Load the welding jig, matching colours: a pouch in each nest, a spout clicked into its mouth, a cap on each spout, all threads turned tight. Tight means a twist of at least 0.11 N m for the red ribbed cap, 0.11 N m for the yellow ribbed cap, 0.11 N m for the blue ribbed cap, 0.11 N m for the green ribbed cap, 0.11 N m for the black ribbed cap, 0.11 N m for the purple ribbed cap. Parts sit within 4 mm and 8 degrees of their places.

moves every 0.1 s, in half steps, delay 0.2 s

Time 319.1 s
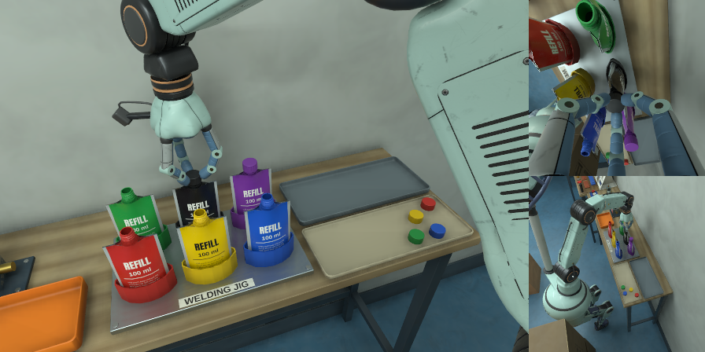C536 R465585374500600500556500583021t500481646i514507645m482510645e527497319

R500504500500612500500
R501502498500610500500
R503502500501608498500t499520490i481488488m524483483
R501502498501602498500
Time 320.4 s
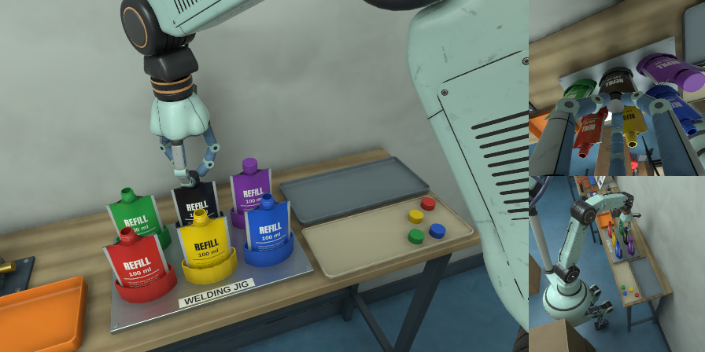C536 R465585374500600500585500447021t500481646i515507646m483511645e526497319

R500500500500468500500t500496500i504502500m496502500
R500500500500448500500t500494500i507505500m495503500
R500500500500422500500t500496500i506505500
R500500500500400500500m498501500
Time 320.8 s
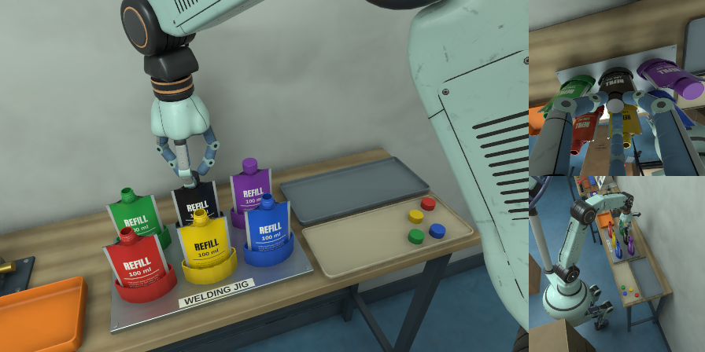C536 R465585374500600500593500463029t500476646i518509646m480512646e527497318

R500500500500390500500t500500501m499500501
R500500500500394500500
R500500500500436500500
R500500500500478500500
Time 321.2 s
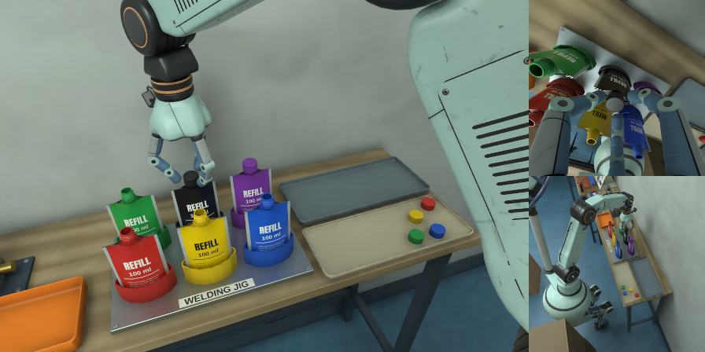C536 R465585374500600500594500535038t500473646i523513646m476514646e527497318

hold
hold
R500500500500504500500t500506500i496498501m505497500
R500502500500506500500
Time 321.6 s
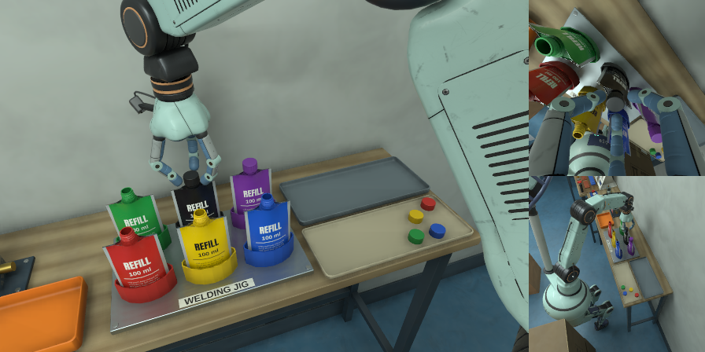C536 R465585374500600500586500552038t500473647i523513646m476514647e527497318

R500502500500506500500t500506500i496498500m505497500
R500502500500508500500t500506500i494497500m505497500
R500502500500508500500t500506500m505497500
R500502500500508500500t500501500i499500500m502498500
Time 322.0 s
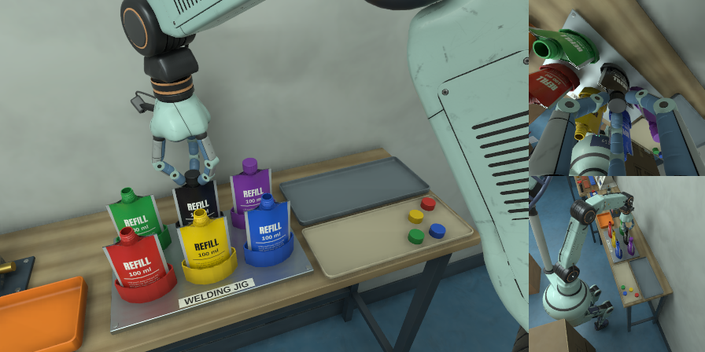C536 R465585374500600500588500548027t500480647i520511647m481511647e527497318

R502502501500512500500t500509495i489494494m510494494
R502502501500516500500t500517491i479488487m520488488
R500502500500522500500t500522487i473484481m526485482
R500502500500530500500t500521488i473485482
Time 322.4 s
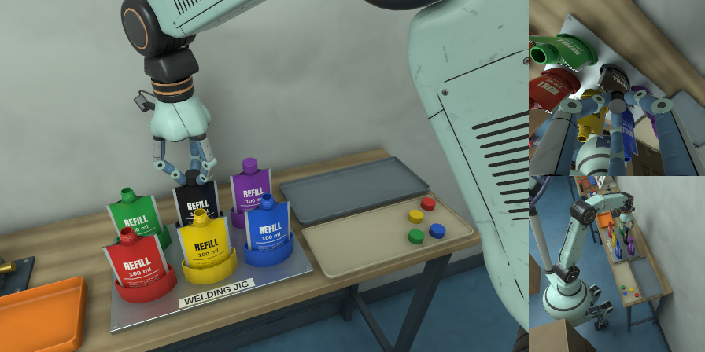C536 R465585374500600500591500541022t500482647i518510647m484510647e527497318

R500500500500536500500
R500500500500538500500t500520489m523485484
R500500500500536500500m523484484
R500500500500536500500
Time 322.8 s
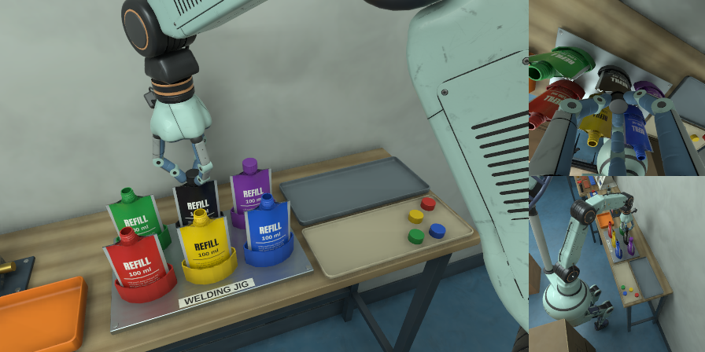C536 R465586374500600500598500522021t500483646i518509646m485510646e527497319

R500500500500538500500
R500500500500536500500i470489482m520483485
R500500500500526500500
R501500498498518499500i469491482m519481485
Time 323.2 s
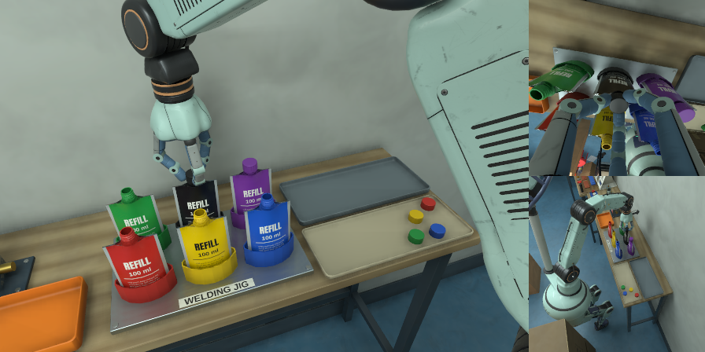C536 R465586374500600500600500495021t500483646i520507646m487511645e527497319

R501500498498514499500
R500500500500498500500
Rt501520489i468491482m518480485
hold
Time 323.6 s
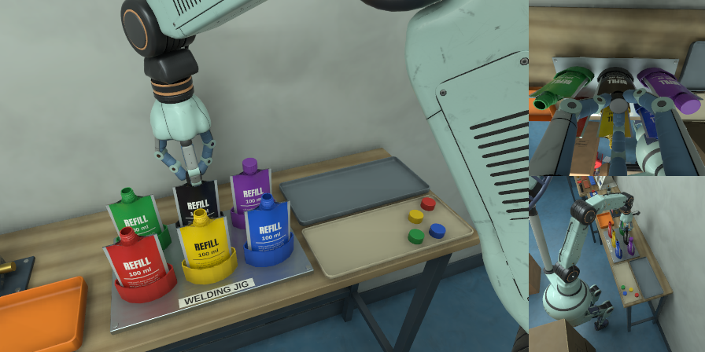C536 R465586374500600500598500480021t500483646i520507647m487511645e526497319

R500500500500500500500
hold
Rt501514493i478491488m515488491
Rt500504499i493498498m504496498
R500502500t500499500i501501500m499500500
R500502500t500497500i502502500m497501500
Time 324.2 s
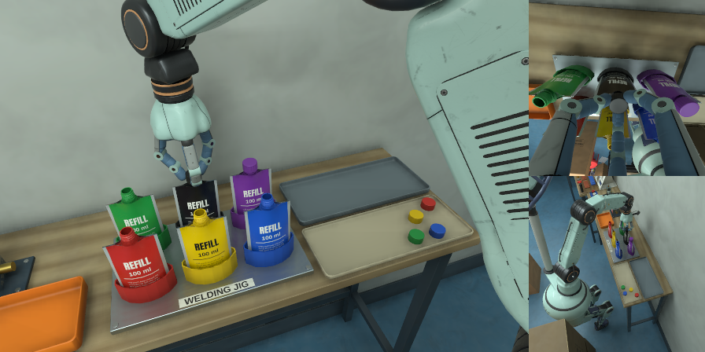C536 R465586374500600500599500484021t500483646i519508647m487511645e526497319

R500500500t500495500i503503500m495502500
Rt500488499i507507499m489504500
R500492500t500490500i505506500
R500476500t500494500i502504500m493502501
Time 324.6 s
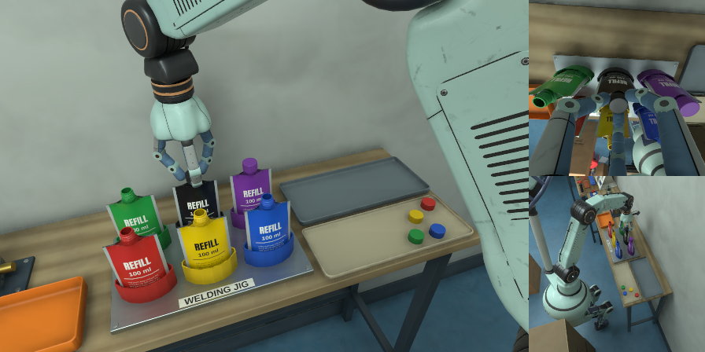C536 R465586374500600500599500483026t500480646i522509647m485512646e526497319

R507460501500498500500
R530460499500488500500i499500500
R556470496500474500500
R583482493500454500500
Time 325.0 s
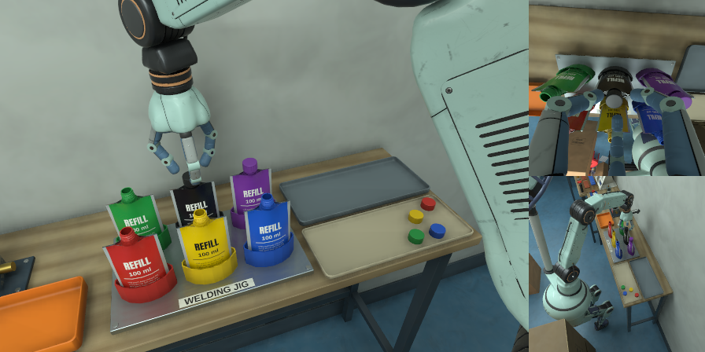C536 R465581374500600500599500484044t500470646i527515647m475515646e528496318

R602492493500438500500
R609502491500430500500
R610512492500428497500
R606524491500428497500
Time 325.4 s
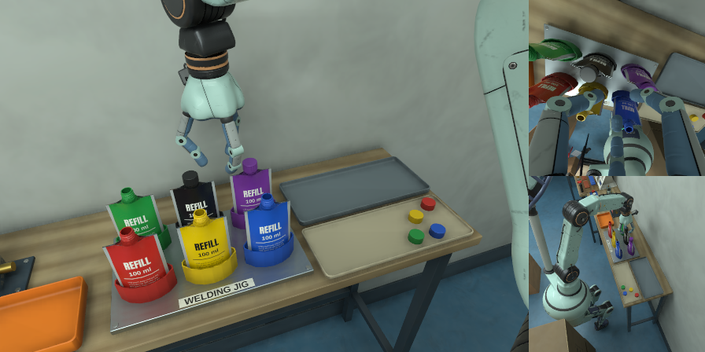C536 R482577373499600501599501515044t500470646i526515647m474515647e538490311

R604532493500428500500
R603538491500428500500
R600542491500428497500
R599544493500428497500
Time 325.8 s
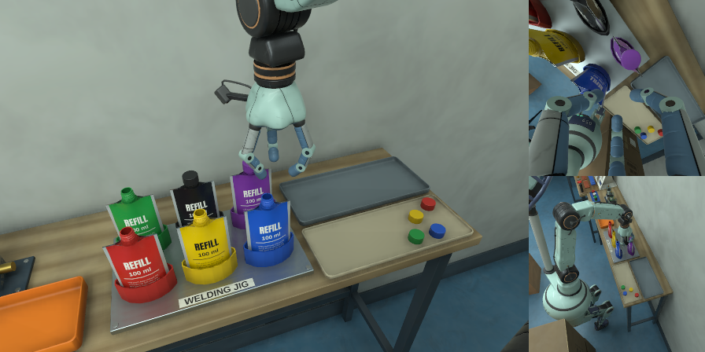C536 R505581371499600500577501564044t500470646i526515647m474515647e548485303

R599544493501428498500
R599544493501428498500
R600544491500428497500
R599544493498428499500
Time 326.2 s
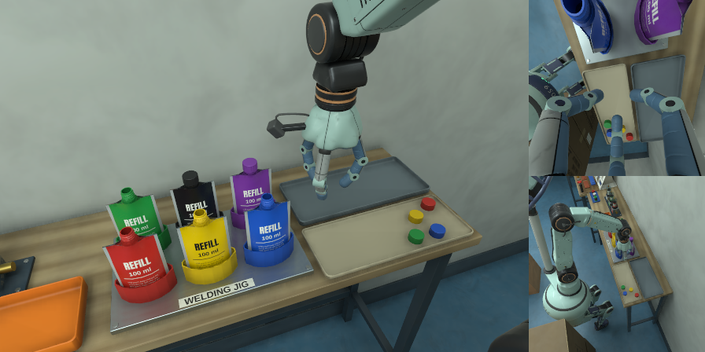C536 R527591369499600500534500594044t500470646i526515647m474515647e552483299

R600546491498428499500
R600546491501428498500
R596544493501430498500
R586542495500430497500
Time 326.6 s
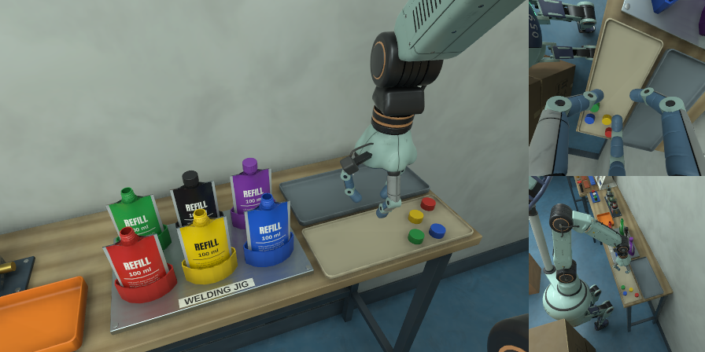C536 R546600367499600500487500599044t500470646i526515647m474515647e553483301

R571542495500436497500
R539540497501458498500
R514536499501480498500
R503522500
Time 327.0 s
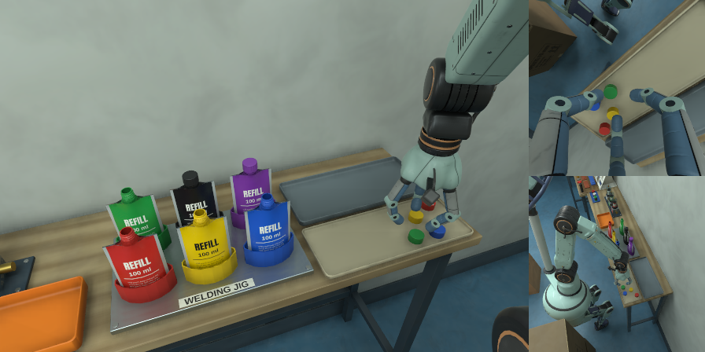C536 R566609366499600500440500580044t500470646i526515647m474515647e555485308

hold
hold
hold
hold
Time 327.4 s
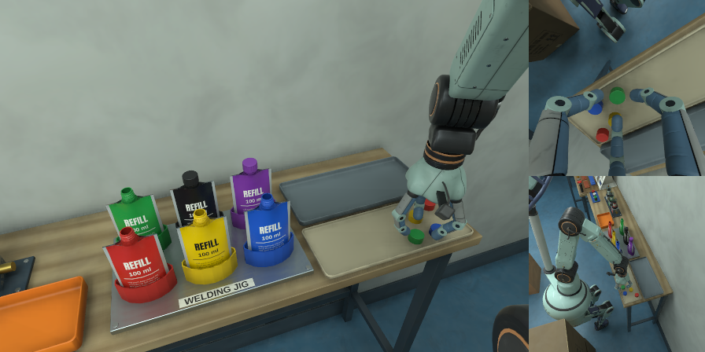C536 R569615366500600500429500570044t500470646i526515647m474515647e555486312

R499514502t500504500i495497500m504497500
R499528502
R500528503t500504500m505497500
R500522500t500504500i495497500m505497500
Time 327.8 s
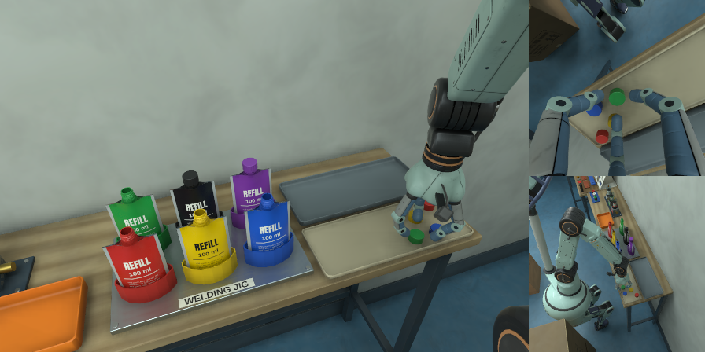C536 R569616366500600501429500570042t500471646i525514647m475515647e555486313

Rt500504500i495497500m505497500
R500504500t500504501i495497500m505497500
Rt500504501i495497500m505497500
R499504502499500502500t500504501i495497500m505497500
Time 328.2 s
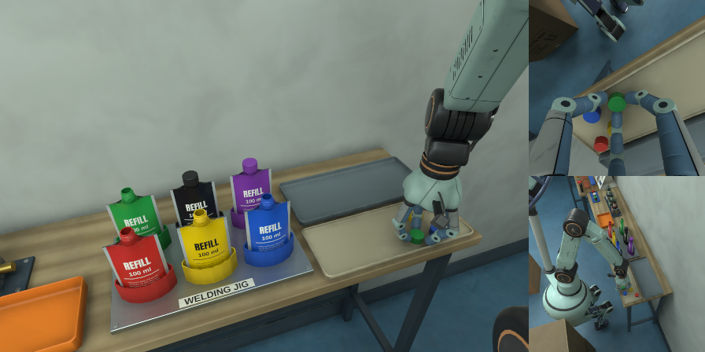C536 R569620366500600500429500570028t500477646i518510647m481511647e556488317

Rt500504498i494497497m506497497
Rt500512494i485491491m515491491
Rt500520490i476487484m524487484
Rt500522489i475486483m525486483
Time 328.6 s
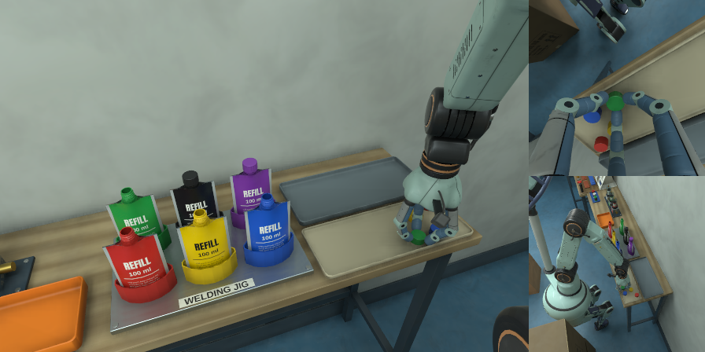C536 R569620366500600499429500570024t500478647i516509648m484509648e556488317

Rt500521489
Ri476485483
R500498500m524485483
R498480499t500520490
R493460499500496500500
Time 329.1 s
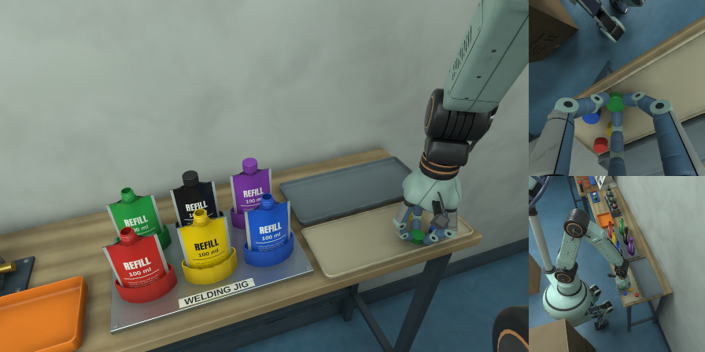C536 R569621366500600500429500570021t500479646i515509646m485509646e556488317

R467452501501484498500
R441452501500468500500
R421452500500450500500
R408452499500434500500
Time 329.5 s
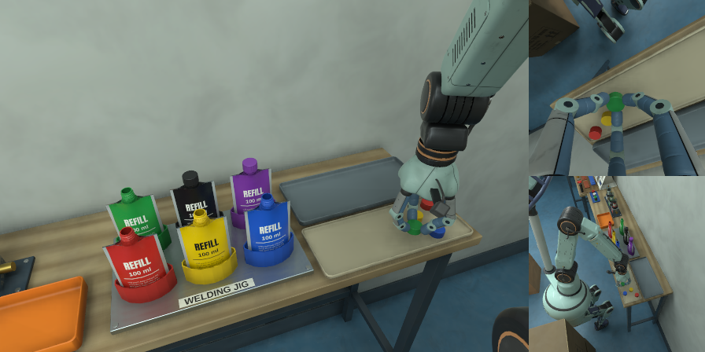C536 R566614366500600500425500567021t500479646i514509646m485509646e555486310

R402450500499428502500
R402450500499428502500
R405450500499430502500
R402450500499428502500
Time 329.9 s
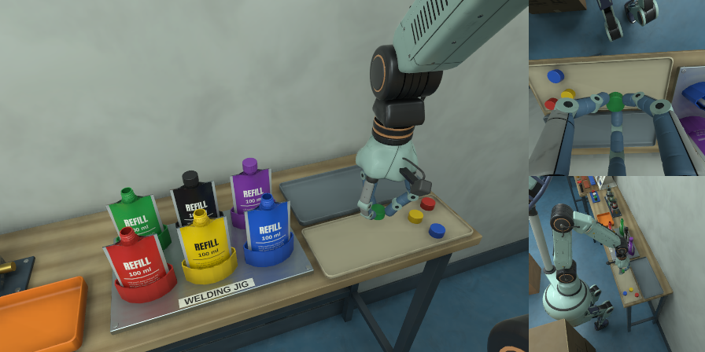C536 R544602366501600500402501521021t500479646i514509646m485509646e552483301

R402450500500428503500
R404450501500428503500
R403450498499428502500i477484483
R402452500499428502500
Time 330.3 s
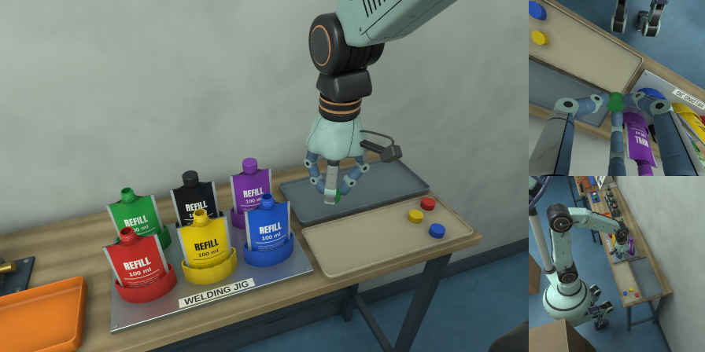C536 R523591366501600501405501468021t500479646i514509646m485509646e552483298

R399456500499428502500
R399464500499430502500
R395474499499430502500
R392484499499428502500
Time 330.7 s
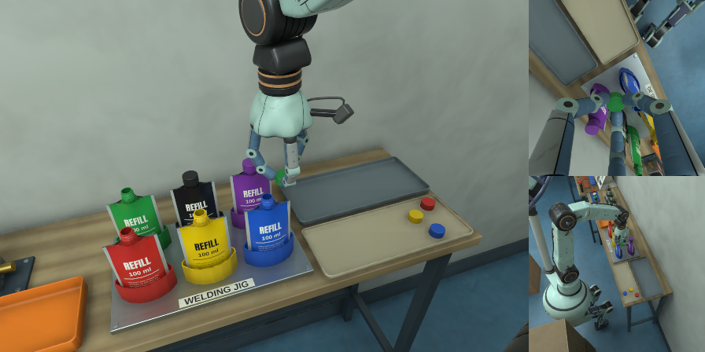C536 R502580365501600500436501423021t500479646i515509646m485509646e549484301

R392492499500428503500
R392496499500430503500
R391498498499430502500
R391502498499428502500
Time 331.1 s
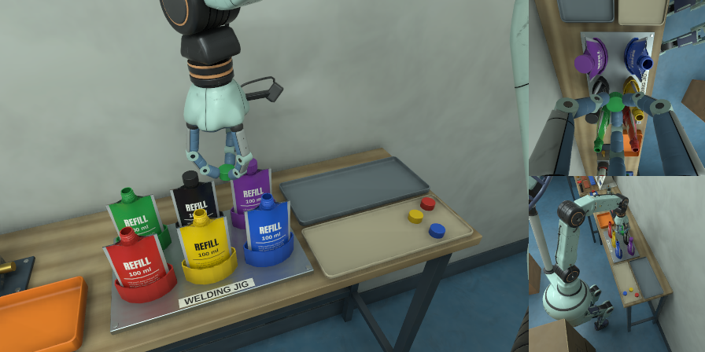C536 R482577365501600500478500402021t500479646i515509646m485509646e540488308

R391504498500428503500
R392504499500430503500i477483484m524485484
R399504500500428503500
R412506501499432502500
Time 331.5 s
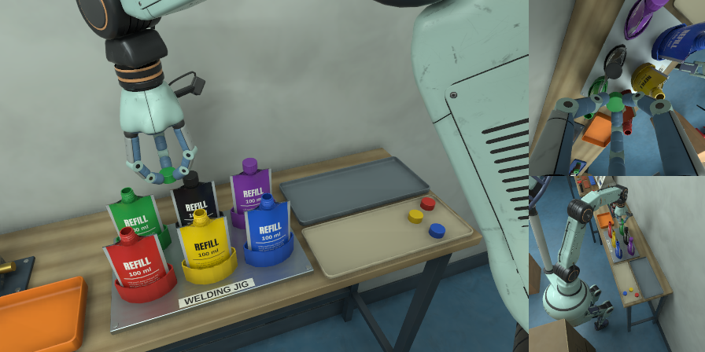C536 R455577365501600500538500407021t500479646i515509646m485509646e525496315

R440514499499452502500
R472520499500474503500
R493514499500488503500
hold
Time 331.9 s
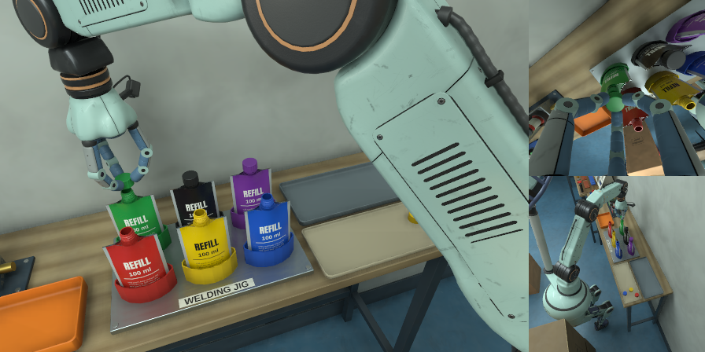C536 R439579365501600499571499429021t500479646i515508646m485509646e512507319

hold
hold
hold
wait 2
R502496501500498500500
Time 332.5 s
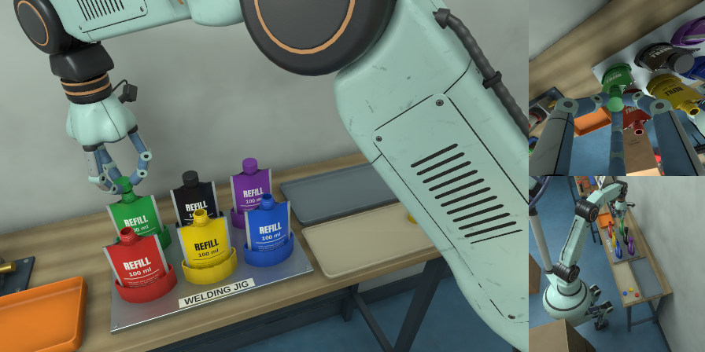C536 R438580364500600500575500433021t500479646i515508646m485509646e511507319

R503494503500496500500
R502502501t500521489i478483484m523484484
R500512500
R500518500
R500518500
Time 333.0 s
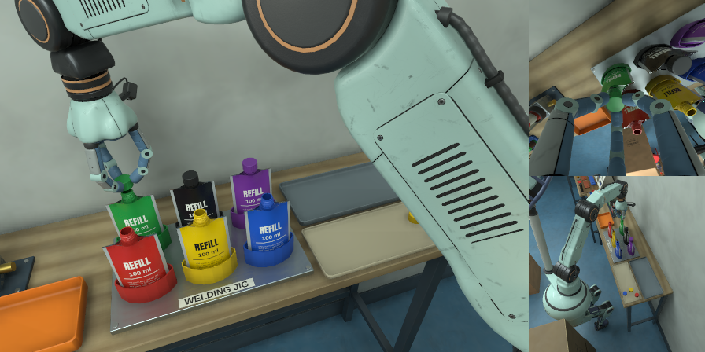C536 R439580365500600500576500435021t500479646i515508646m485509646e512507319

R500516500
R500512500500502500500
R500508500500518500500
R500504500500542500500
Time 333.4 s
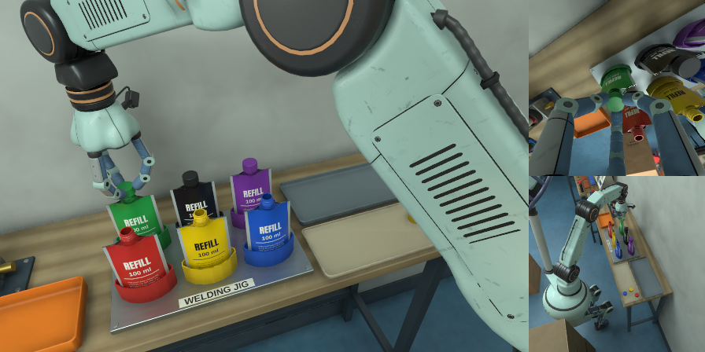C536 R439583365500600500576500435021t500479646i515508646m485508646e511508320

R500504500500572500500
R500504500500598500500
R500504500498608499500
R502504501498612499500
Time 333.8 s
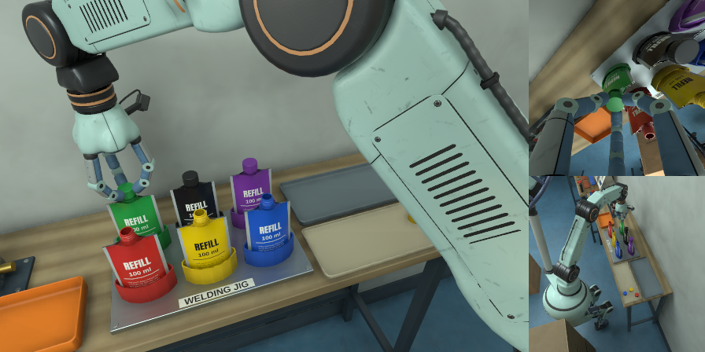C536 R439584365499600500560500420021t500479646i515508646m485508646e511508320

R502504501500612497500
R503504500500610497500
R501504498500612500500
R500504500500612500500
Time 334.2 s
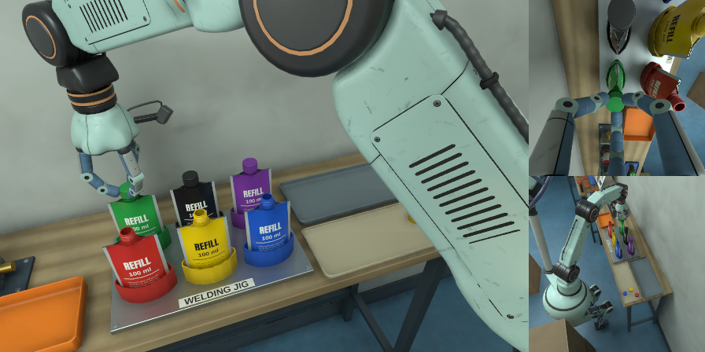C536 R438584365499600500484500401021t500479646i515508646m485508646e511508320

R502504501498612499500
R502506501498610499500
R503506500498612499500
R501504498498612499500
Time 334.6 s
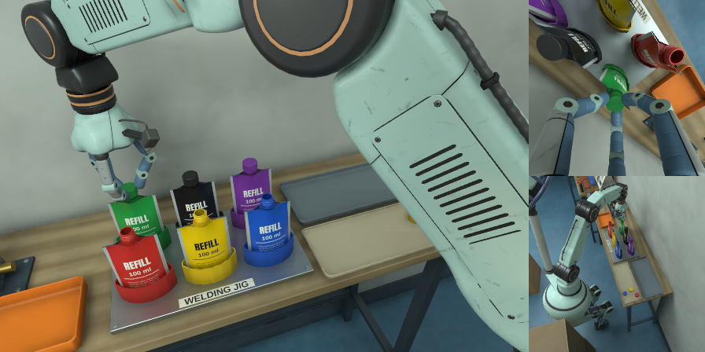C536 R438584365500600500412500453021t500479646i515508646m485508646e511508320

R500504500501612498500
R502506501501612498500
R503504500498610499500
R501504498498610499500
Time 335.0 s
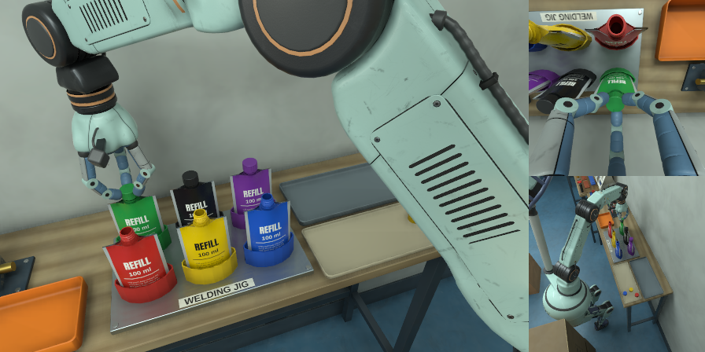C536 R438584365500600500406500534021t500479646i515508646m485508646e511508320

R500504500500612500500
R500504500500612500500m522484485
R503504500498614499500
R500504500498612499500
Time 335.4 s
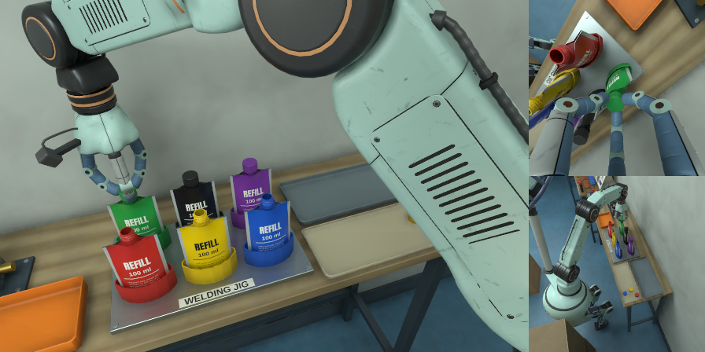C536 R438585365499600500460500592021t500479646i515508646m485508646e511508320

R500504500498612499500
R501504498498612499500
R501504498501612498500
R500504500501612498500
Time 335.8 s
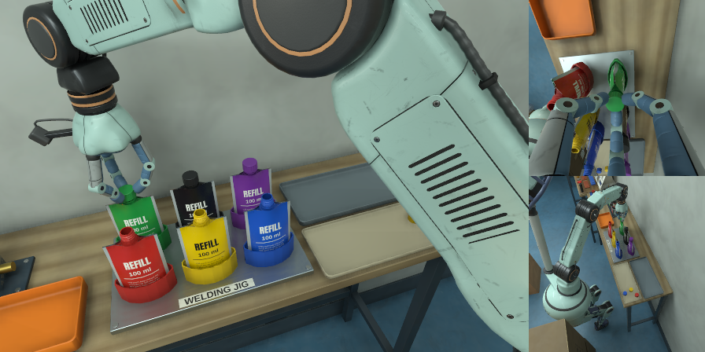C536 R439585365499600500541501591021t500479646i515508646m485508646e511508320

R500504500498612499500
R500504500498612499500
R500504500500612500500
R500502497500604500500
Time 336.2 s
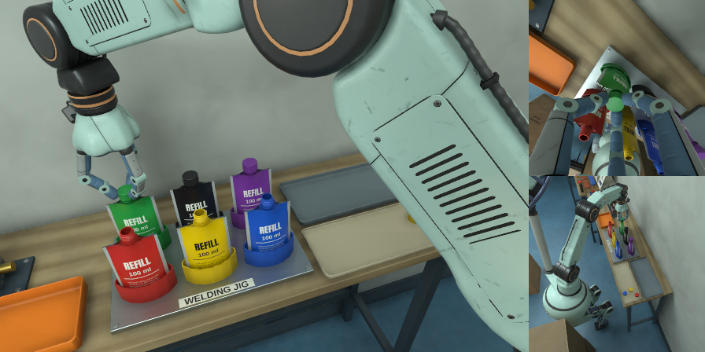C536 R439585365500600500595500532021t500479646i515508646m485508646e511508320

R500502497498568499500
R500502500498524499500
R500502500
hold
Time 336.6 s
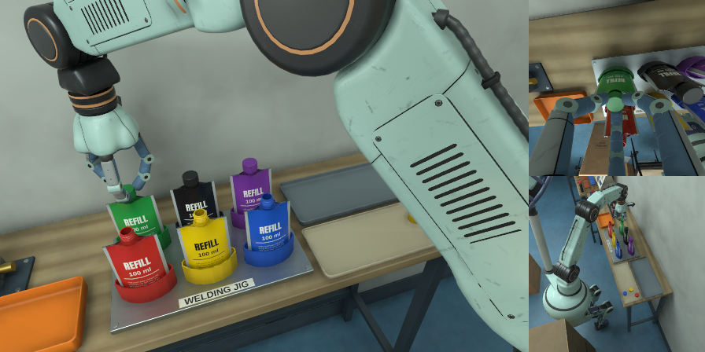C536 R439585365499600500593500464021t500479646i515507646m485508646e511508320

Rt500517492i483488490m516487490
Rt500506498i494496497m506495497
R500500500t500499500i501500500m499501500
R500500500500494500500t500497500i502501500m497502500
R500502500500486500500t500496500i504502500m496502500
R500500500500468500500t500495500i507505500m493504500
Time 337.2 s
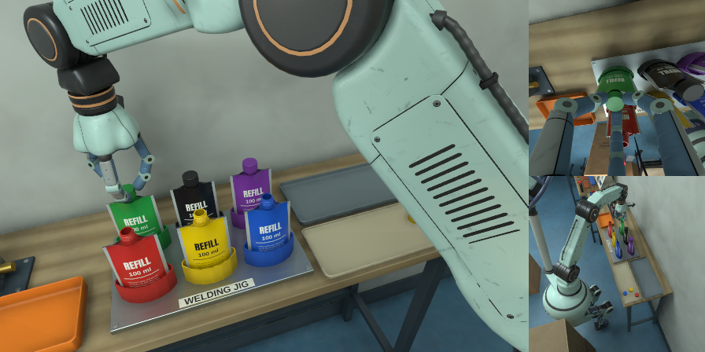C536 R439585365500600500593500462023t500477646i516508646m485508646e511508320

R500500500500448500500
R500500500500424500500t500499500i504503500
R500500500500402500500t500501500i501502500
R500500500500390500500
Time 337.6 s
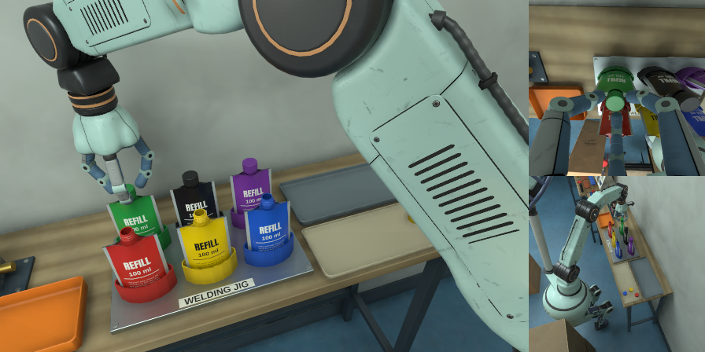C536 R439585365500600500599500485036t500472647i522512646m478512646e511508320

R500500500500396500500t500501500
R500500500499434502500
hold
R500500500500496500500
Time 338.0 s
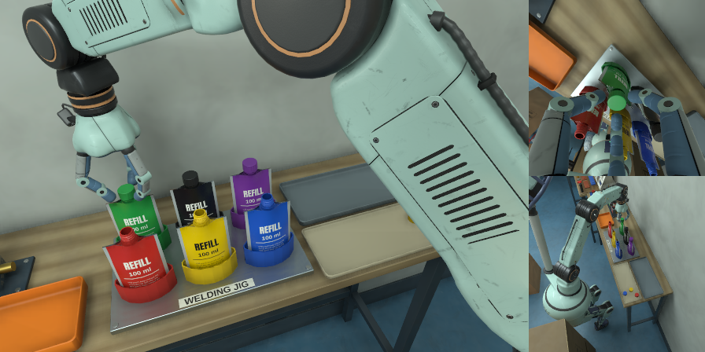C536 R439585365500600500582500557038t500473646i523514646m477513646e511508320

hold
Rt500505500i497498500m504498500
R500500500500504500500
R500500500500506500500t500505500i497498500m504498500
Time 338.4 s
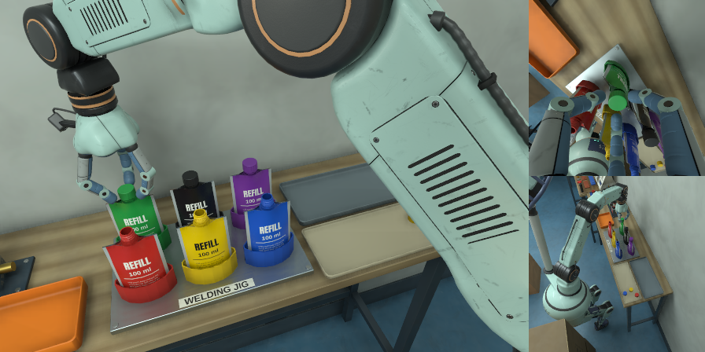C536 R439585365500600500575500566038t500473646i523514646m477513646e511508320

R500500500500508500500t500505500i496498500m504498500
R500502500500508500500t500505500m504498500
R500502500500508500500t500499500i501500500m504498500
R500502500500508500500t500499500i501500500m504498500
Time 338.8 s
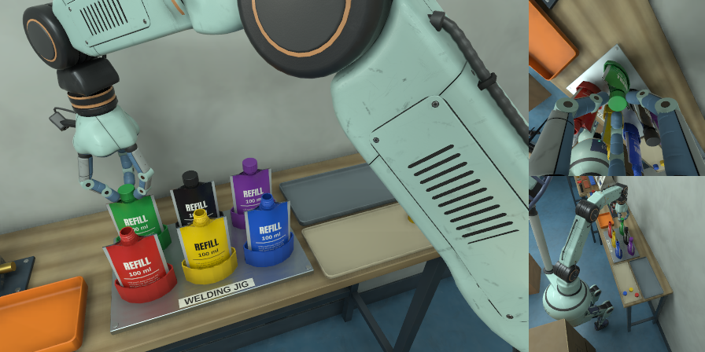C536 R439585365500600500577500564029t500478647i520512646m480511646e511508320

R500502500500512500500m504498500
R500502500500514500500m504498500
R500502500500522500500t500501500i499499500m501500500
R500500500500532500500t500508497i491495496m508495496
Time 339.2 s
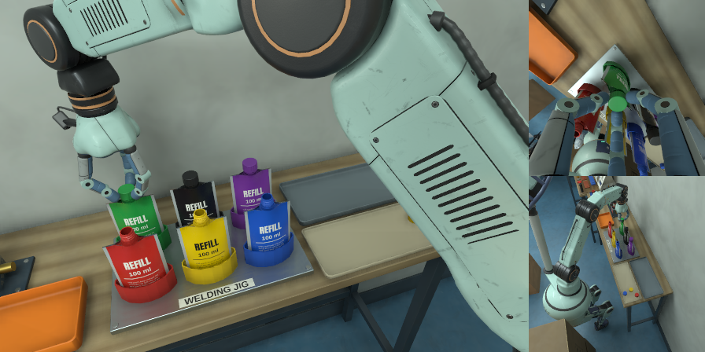C536 R439585365500600500581500558026t500479647i521512647m485509647e511508320

R500500500500536500500t500511495i486492494m511493493
R500500500500536500500t500512494i484492492m513491491
R500500500500538500500t500514494i482491491m514489491
R500500500500538500500t500515493i478490489m516488489
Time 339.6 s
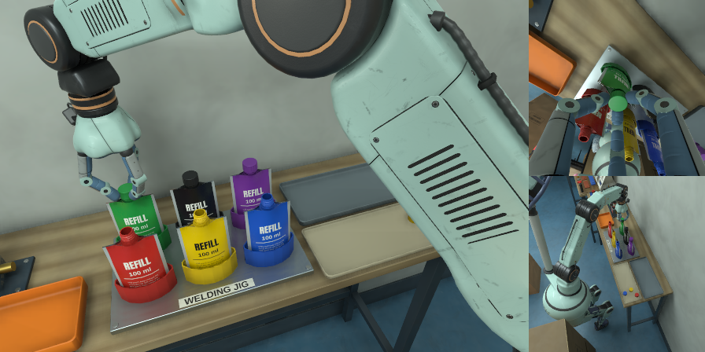C536 R439586365500600500592500539022t500480646i520511646m488508646e511508320

R500500500500536500500t500517492i476489487m518487488
R500500500500536500500t500519490i473488484m520485485
R500500500501536498500i471488483m520484484
R500500500501536498500t500519490
